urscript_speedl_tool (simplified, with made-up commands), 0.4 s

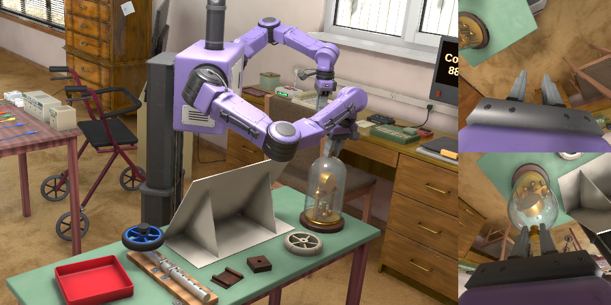R 378 619 1699, -13 95 27, -90 0 -43, 23. L 385 565 2016, 1 100 1, -5 -1 100, 32. Base. Camera 884, 2 35 94, 100 -6 0

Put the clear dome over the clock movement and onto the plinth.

right: speedl(in_tool([0.007, 0.002, 0.025, 0.00, 0.00, 0.00]), a=5)
right: rq_move(254)
left: speedl(in_tool([0.000, 0.000, 0.000, 0.00, 0.00, 0.00]), a=5)
left: rq_move(167)
set_base([0.000, 0.000, 0.000])
